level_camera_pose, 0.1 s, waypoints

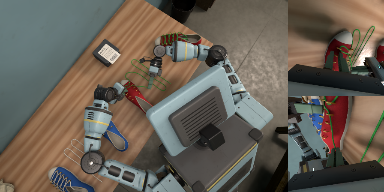R 45 1101 263, -24 42 -88, 15 91 39, 3. L -102 1112 233, 39 89 24, 55 -44 71, 16. Base. Camera 1175, 1 98 19, 100 -1 0
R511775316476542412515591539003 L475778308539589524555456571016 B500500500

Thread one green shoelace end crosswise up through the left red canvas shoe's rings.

R511775316476542412515591539000 L475778308539589524555456571027
